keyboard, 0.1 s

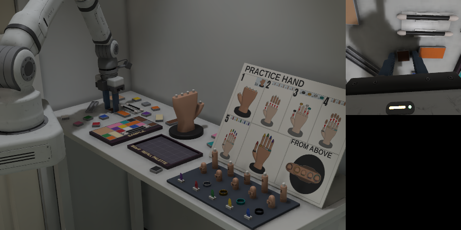R -255 719 1998, 0 100 0, 72 0 -69, 38. Base. Camera 737, -1 35 93, 100 4 0

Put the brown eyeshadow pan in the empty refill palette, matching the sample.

> x13
